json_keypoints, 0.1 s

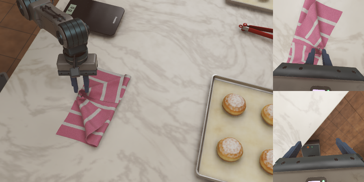R 724 -240 184, 0 0 -100, 0 -100 0, 110. L 564 291 63, 13 5 -99, -50 -86 -11, 22. Camera 1259 -33 990, -51 39 -77, 51 86 10
{"right": {"points": [724.4, -240.2, 304.2, 724.3, -175.2, 184.2, 724.3, -305.2, 184.2]}, "left": {"points": [547.8, 285.2, 182.0, 553.2, 273.4, 60.9, 574.3, 309.3, 65.6]}}

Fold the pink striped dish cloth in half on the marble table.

{"right": {"points": [724.5, -239.9, 304.2, 724.5, -174.9, 184.2, 724.4, -304.9, 184.2]}, "left": {"points": [570.9, 298.3, 187.0, 579.0, 283.0, 66.5, 588.4, 323.8, 69.2]}}
